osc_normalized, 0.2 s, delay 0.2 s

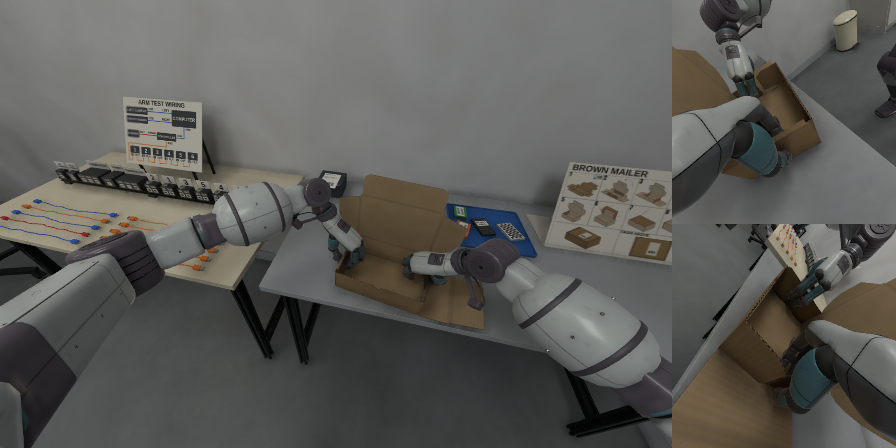R 710 -129 26, 34 -5 -94, 24 97 3, 34, tips 21 29 152, 30 85 154, 6 82 154. L 701 117 43, 0 5 -100, 14 99 5, 3, tips 23 -51 151, 30 -74 154, 6 -75 154. Base. Camera 204 20 655, 73 18 -66, 24 -97 0

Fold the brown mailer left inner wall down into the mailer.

[-0.027, -0.032, 0.083, 0.012, 0.129, 0.075, 0.29, -0.002, 0.045, 0.006, 0.000, 0.000, 0.000, 0.000, 0.000, 0.000, 0.000, 0.000, 0.000, 0.000, 0.000, 0.000, 1.00, 0.000, 0.000, 0.000, 0.000, 0.000, 0.000, 0.000, 0.000, 0.000, 0.000, 0.000, 0.000]
